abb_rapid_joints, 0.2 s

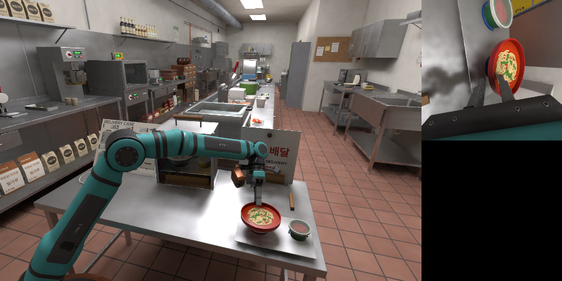R joints 62 31 75 -39 98 -149, 321 -782 80, -71 1 -70, -70 0 71, 28. Base. Camera -412 -630 634, 93 5 -36, 6 -100 1
MoveAbsJ [61.9,30.9,74.7,-39.0,97.8,-148.7], vmax, fine, tool0;
g_MoveTo 28.5;
Set_base [0.0,0.0,0.0];

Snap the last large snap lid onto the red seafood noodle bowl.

MoveAbsJ [61.0,29.4,75.0,-37.1,99.9,-145.0], vmax, fine, tool0;
g_MoveTo 50.5;
